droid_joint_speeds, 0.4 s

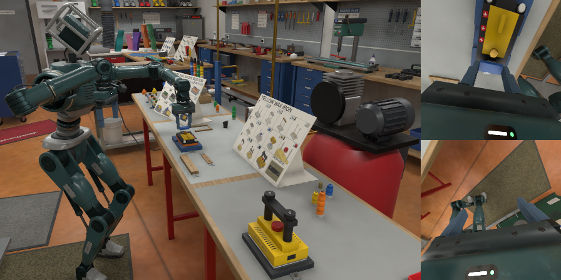R joints 109 75 -86 118 -74 108 -134, 358 -333 232, 0 0 -100, 0 -100 0, 110. L joints 95 11 -102 63 -81 83 -10, 559 56 86, -1 1 -100, -87 -49 1, 49. Torso joints 394. Base. Camera 984 -1500 622, -17 92 -36, 98 18 -1

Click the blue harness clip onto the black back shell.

[0.00, 0.00, 0.00, 0.00, 0.00, 0.00, 0.00, 0.00, -0.01, 0.00, 0.00, 0.00, -0.01, -0.01, 0.00, 0.64, 0.000, 0.000, 0.000, 0.000]
